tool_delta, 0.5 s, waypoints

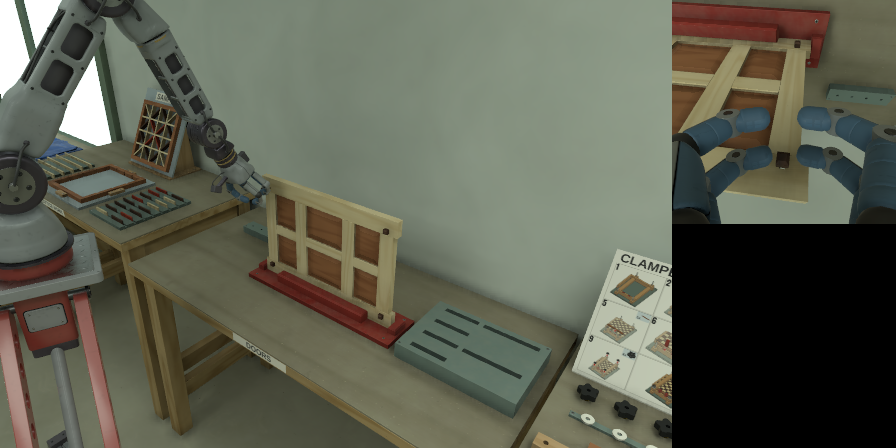R -220 584 1299, 39 86 32, -79 13 60, 20, tips 19 -18 130, 18 19 131, -18 18 131, -18 -18 130. Base. Camera 872, 0 45 89, 100 -1 0

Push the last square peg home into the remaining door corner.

R493501507497440507501t500500500i500500500m500500500r500500500 B500500500
